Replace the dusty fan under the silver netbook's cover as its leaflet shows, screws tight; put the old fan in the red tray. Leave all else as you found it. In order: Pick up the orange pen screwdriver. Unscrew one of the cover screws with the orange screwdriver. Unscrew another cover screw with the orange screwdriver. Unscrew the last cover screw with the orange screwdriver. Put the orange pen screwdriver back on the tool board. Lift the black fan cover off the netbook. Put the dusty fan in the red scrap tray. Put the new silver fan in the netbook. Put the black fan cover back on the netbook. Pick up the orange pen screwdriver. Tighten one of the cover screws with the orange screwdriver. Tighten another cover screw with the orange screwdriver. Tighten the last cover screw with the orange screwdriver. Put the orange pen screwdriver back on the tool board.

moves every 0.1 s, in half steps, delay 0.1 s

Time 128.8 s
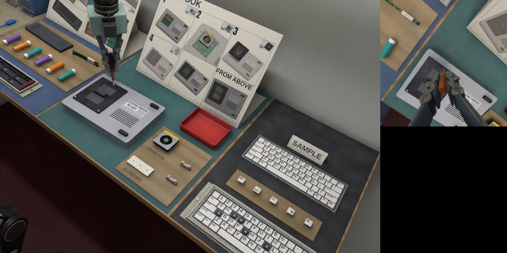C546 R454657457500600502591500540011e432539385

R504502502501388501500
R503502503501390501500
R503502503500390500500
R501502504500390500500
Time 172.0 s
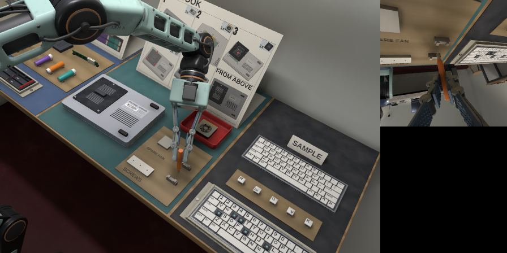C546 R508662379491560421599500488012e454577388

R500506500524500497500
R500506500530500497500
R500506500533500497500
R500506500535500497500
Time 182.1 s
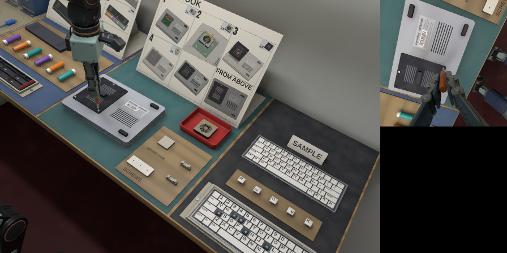C546 R447656426500600499487499401011e414522376

R501510501499620499500
R501510501499620499500
R501510501500620500500e484504521
R500510500500620500500e484504521
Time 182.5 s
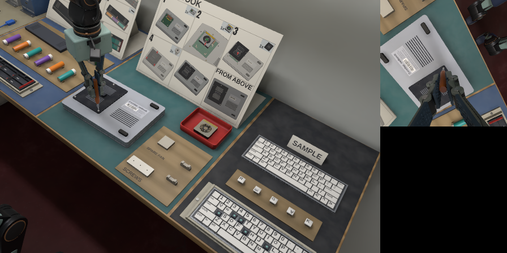C546 R448656427499600500421499439011e409522381

R500510500499620499500e479506522
R500508500499610499500e477506522
R500500500500568500500
R499490501500518500500
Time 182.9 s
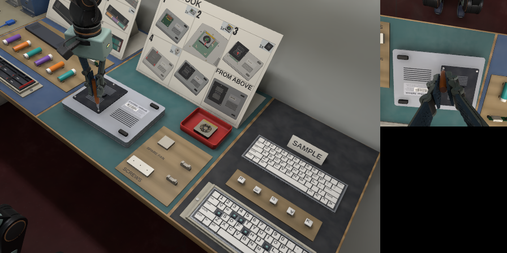C546 R448656427500600500405500532011e404523384

R499488501500456500500
R497494500500406500500
R499500499500386503500
R499500499500382503500
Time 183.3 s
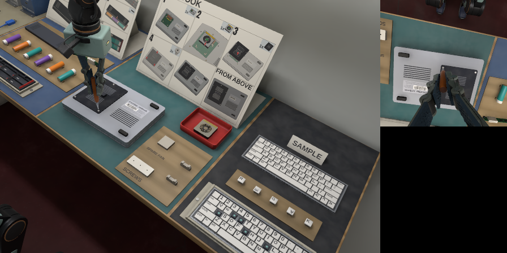C546 R448654427500600500402500518011e404522383

R500500500501384501500
R499500501501384501500
R499500499501382501500
R499500499500384500500e526500478
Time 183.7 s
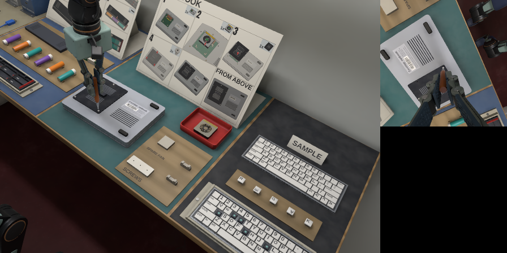C546 R447654427499600499424499435011e410522379

R500500497500384500500
R500502497500384503500
R500502497500384503500
R501500499501384501500
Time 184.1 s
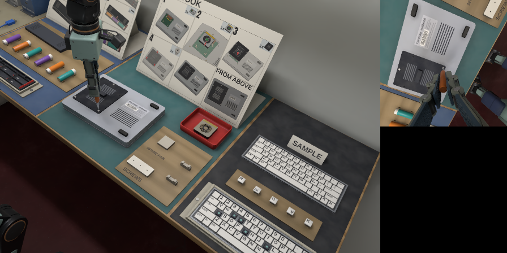C546 R447654426500600499514499401011e415522375

R501500499501384501500
R501500499500382500500
R501502499500382500500
R501502499500384503500e532510476
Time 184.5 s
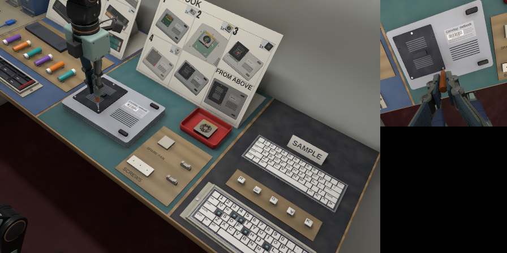C546 R448654426501600499580499440011e420523370

R501500499500382503500
R503500500501382501500
R501500501500382500500
R501500501500384500500e536514475
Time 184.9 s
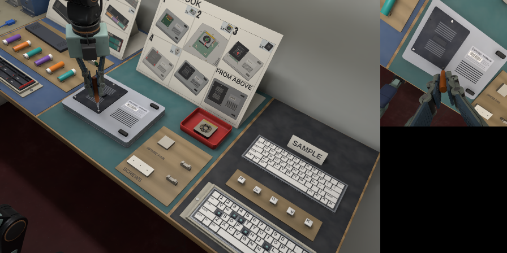C546 R448655426501600500593500536011e426525365

R501502501501384501500
R501502501501382501500
R501500501500384500500
R500500503500384500500
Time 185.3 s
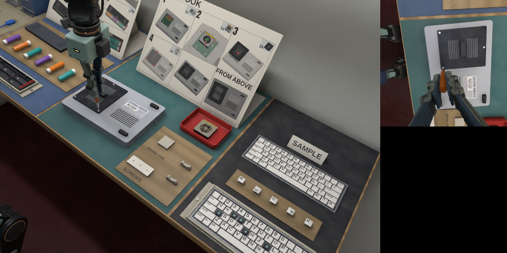C546 R448655426500600500530499595011e434528360

R499500501501384501500
R500500503501392501500e541532473
R500500500500432500500
R500502500500476500500
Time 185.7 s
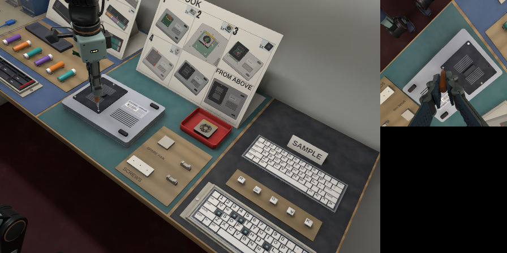C546 R448655427500600501447499585011e443534354

hold
hold
R500502500
R499506501499500501500
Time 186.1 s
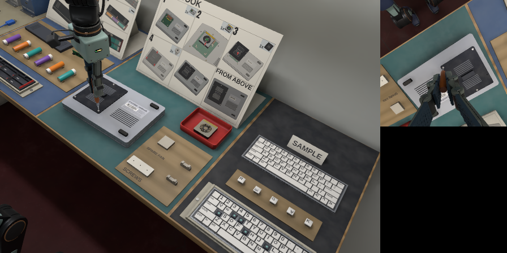C546 R448655426500600501439499579011e444535354

R499510501
R500510500499508499500
R501510499499550499500
R502510496500594500500
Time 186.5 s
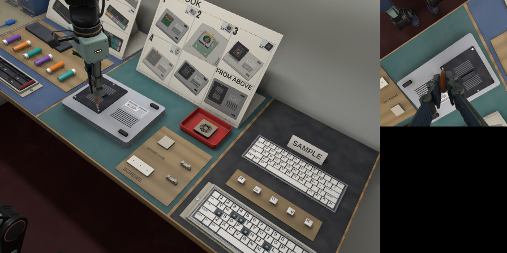C546 R448656427500600500444500583011e444536355

R502510496500614500500
R499510496499620499500
R497510497499620499500
R497510497499620499500
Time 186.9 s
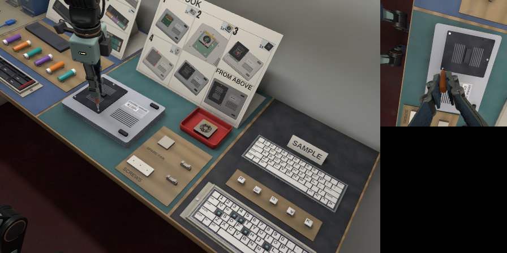C546 R448656426500600501526499597011e437530359

R499510499499618501500
R499510499499618501500e475492526
R497510497499618499500e474492524
R497510497499620499500
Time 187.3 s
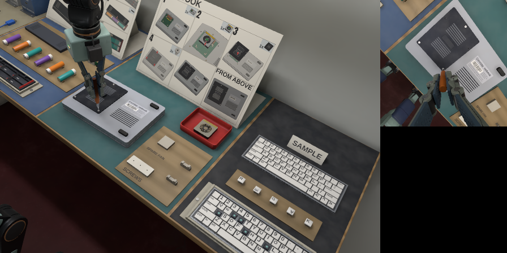C546 R448656426500600500586500551011e429526365

R497510497500620500500
R497510500499618501500
R497510500497618500500
R497510500497620500500
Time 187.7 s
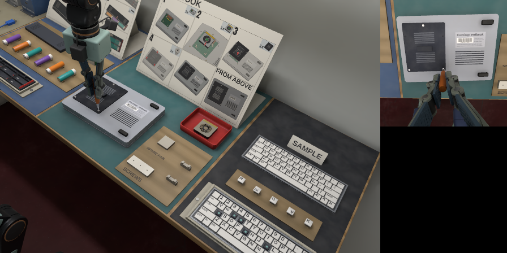C546 R448656426501600500589499455011e422524370

R497510500500620500500
R497510500500622500500
R497510500499618499500
R497510500499618499500
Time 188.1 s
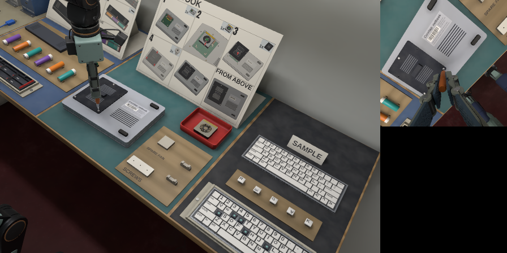C546 R447656426501600499520499402011e415523375

R499510501500620500500
R499510501500620500500e486504521
R499510501500620500500
R499510501500618500500
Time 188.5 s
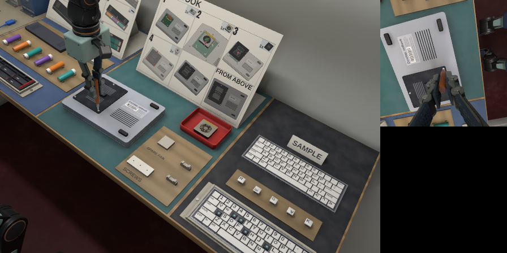C546 R447656427500600499436499423011e410522380

R501510501500618500500
R501510501500620500500
R501510499499620499500
R501508499499612499500
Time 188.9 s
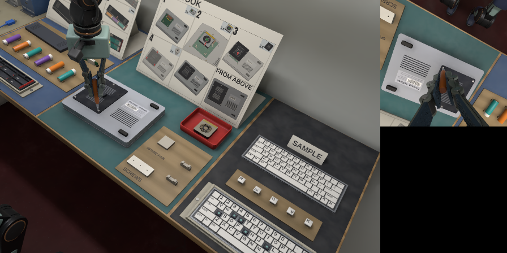C546 R448656427499600500400499490011e405523384

R500498497499570499500
R499490499500518500500
R499488501500456500500
R500494500500408500500
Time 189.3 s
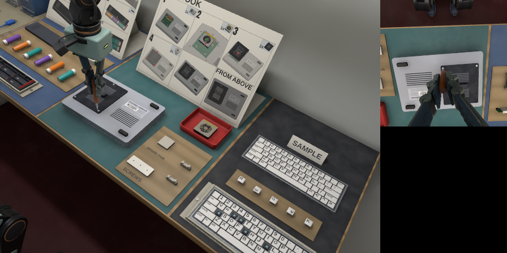C546 R448655427500600500406500535011e401523386

R500500500500386500500
R499502499500382503500
R497500500500382503500e531498477
R500500500501382501500
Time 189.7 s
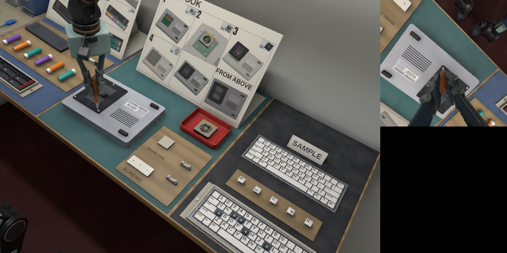C546 R447655427500600499412499453011e405522382

R500500497501384501500
R497500497501382501500
R499500499501382501500
R500500497500384503500
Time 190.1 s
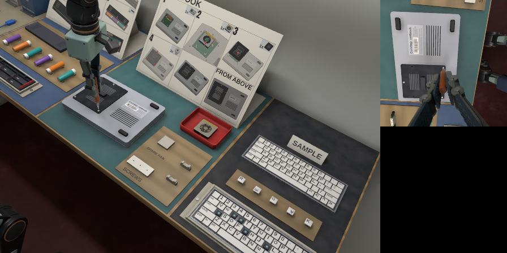C546 R447654426500600499481500402011e411522377

R500502497499382501500
R501502499500382500500
R501500499501384501500
R501500499501384501500e531504474
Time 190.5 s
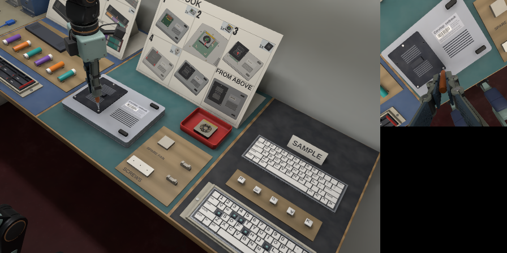C546 R447655426501600499565499424011e416522374

R501500499501382501500
R501500499500382500500
R501502499500384500500
R501502501499382501500
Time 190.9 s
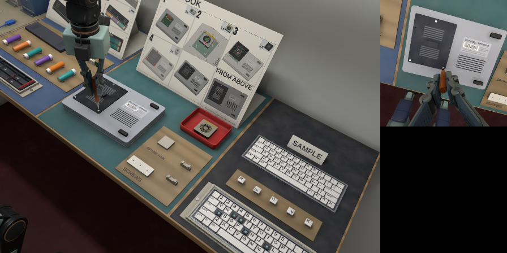C546 R448655426501600500600499502011e422523368

R501500501500382503500
R503500500501382501500
R501500501501384501500e538518473
R500500503500384500500
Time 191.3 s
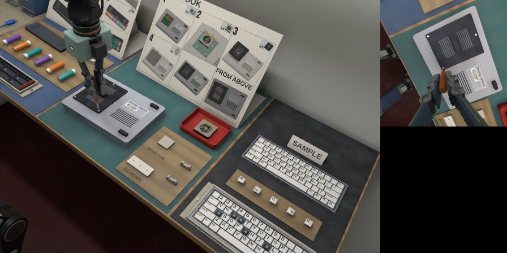C546 R448655426500600500560500580011e429525364

R503500503500382500500
R501500501501382501500
R499502501501382501500
R499502501501392501500e541530476
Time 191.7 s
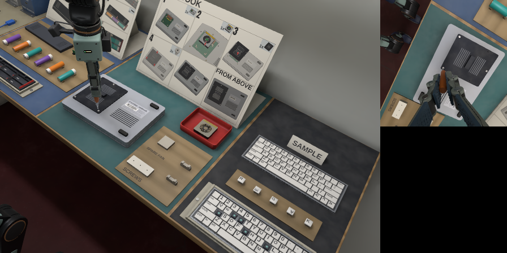C546 R448655426500600500476500597011e437530358

R499500501500434500500
R501500501500476500500
hold
R500500500
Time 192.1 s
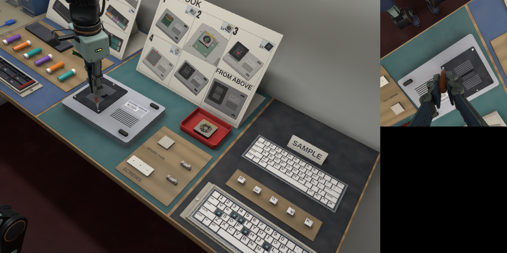C546 R448655427500600500439500579011e442534355

hold
R500504500500500497500
R499508501
R499510501
R501510499499508499500
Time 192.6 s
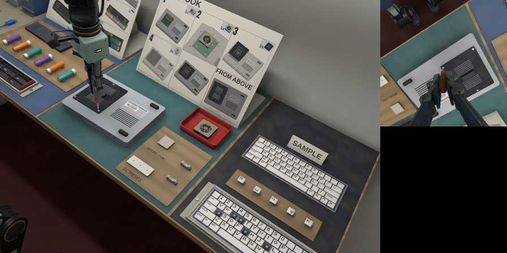C546 R448656427501600500439500579011e442534356

R502508496499550499500
R502510496499594499500
R500510497499614499500
R499510496499618499500
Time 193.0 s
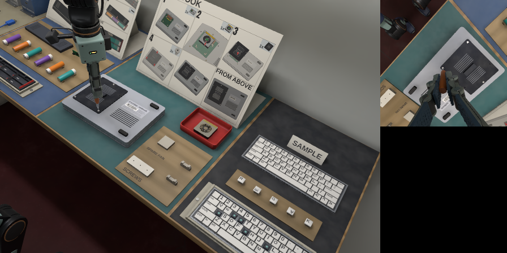C546 R448656427501600500470500595011e439532359

R499510496499620499500
R499510496499620499500
R499510496499620501500
R497510497499620501500e478494523
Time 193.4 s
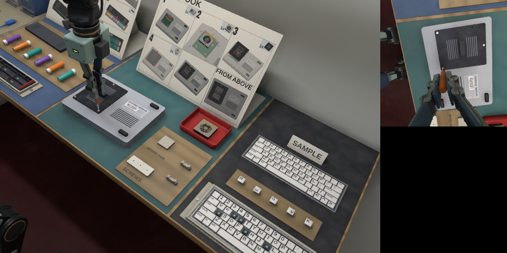C546 R448656426501600499556500583011e431527364

R497510497499620501500e478494523
R497510497497618500500e475494523
R496510498497618500500e475494523
R496510498499620499500
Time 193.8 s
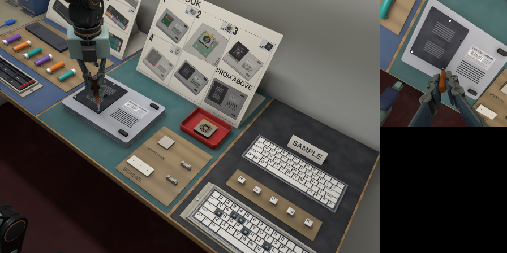C546 R448656426500600499600500509011e425525369

R496510498500620500500
R497510500499618501500
R496510501499620501500
R496510501500620500500
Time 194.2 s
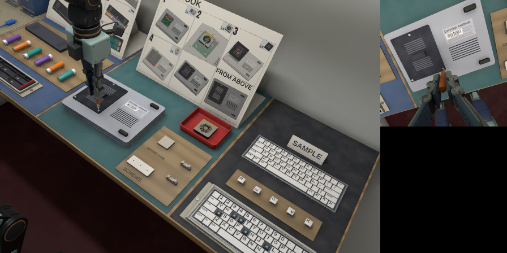C546 R448656426499600500569500428011e418523373

R496510501500620500500
R497510503500618500500
R498510504500618500500
R498510504500618500500
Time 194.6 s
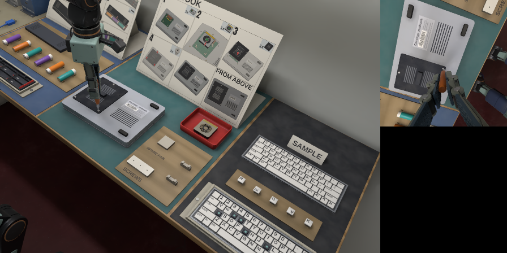C546 R447656426499600500487500401011e412522378

R498510504501620499500e481502520
R498510504501622499500e479502519
R500510503501620499500
R503510503500620500500
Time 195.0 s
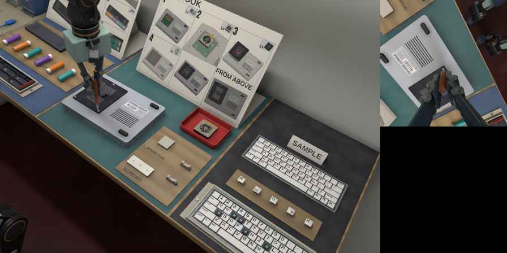C546 R447656426500600500415500448011e407522382

R503510503501618499500
R501508501500610497500
R501498501500570497500
R500490500499516499500
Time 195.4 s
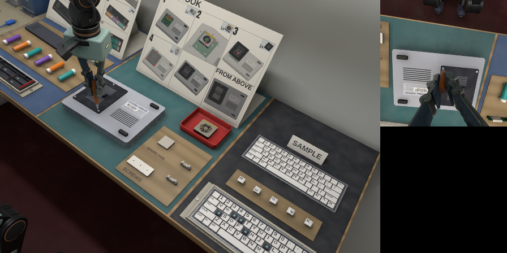C546 R448656427501600501405500532011e401523387

R500488500500456500500
R499494499501408501500
R499500499501386501500
R499500499501384501500
